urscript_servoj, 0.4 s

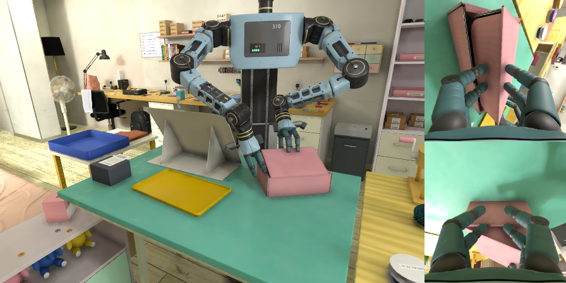R joints 58 31 -97 79 82 -50 -140, 443 -78 83, -4 33 -94, -99 -11 0, 30, tips 19 -23 131, 19 23 131, -19 22 131, -19 -23 131. L joints 51 23 -116 110 -2 -90 -61, 362 64 118, 69 8 -72, 71 7 70, 28, tips 18 23 131, 19 -21 130, -19 -21 130, -19 23 131. Torso joints 865. Base. Camera 1327 -213 493, -95 -3 -32, -2 100 -3
servoj([1.0118, 0.5434, -1.6865, 1.3767, 1.4262, -0.8683, -2.4461]) # right
rq_move(187) # right
set_thumb([0.019, -0.023, 0.131]) # right
set_index([0.019, 0.023, 0.131]) # right
set_middle([-0.019, 0.022, 0.131]) # right
set_ring([-0.019, -0.023, 0.131]) # right
servoj([0.8918, 0.4084, -2.0315, 1.9187, -0.0316, -1.5649, -1.0710]) # left
rq_move(190) # left
set_thumb([0.018, 0.023, 0.131]) # left
set_index([0.019, -0.021, 0.130]) # left
set_middle([-0.019, -0.021, 0.130]) # left
set_ring([-0.019, 0.023, 0.131]) # left
set_torso([0.865])
set_base([0.000, 0.000, 0.0000])

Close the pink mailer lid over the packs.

servoj([1.0046, 0.5214, -1.6990, 1.3524, 1.4056, -0.8632, -2.4308]) # right
rq_move(188) # right
set_index([0.019, 0.023, 0.132]) # right
set_middle([-0.019, 0.029, 0.133]) # right
set_ring([-0.019, -0.026, 0.133]) # right
servoj([0.8824, 0.4009, -2.0423, 1.9044, -0.0537, -1.5649, -1.0589]) # left
rq_move(226) # left
set_thumb([0.018, 0.022, 0.130]) # left
set_index([0.019, -0.018, 0.129]) # left
set_middle([-0.019, -0.018, 0.129]) # left
set_ring([-0.019, 0.017, 0.129]) # left
set_base([0.000, 0.000, -0.0003])
